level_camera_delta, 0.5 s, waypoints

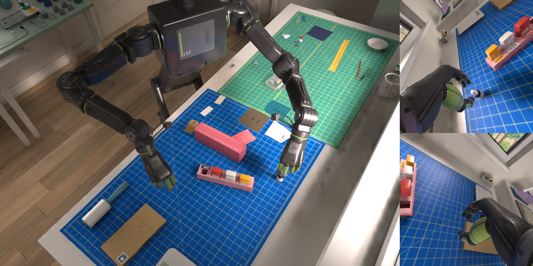R -168 964 573, 0 100 1, 58 1 -81, 36, tips 15 21 124, 24 72 125, 6 72 125, -10 41 66, -21 39 59. L 272 1014 644, -1 100 -1, 45 1 89, 33, tips 15 -23 124, 24 -71 126, 6 -71 126, -10 -40 66, -22 -39 59. Base. Camera 1102, -4 77 63, 100 5 0

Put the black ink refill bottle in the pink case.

R500500500500499500501t500499500i500500500m500501500r500500500l500500500 L501535499500500500482t500492500i500511499m500511499r500500500l500500500 B500500500
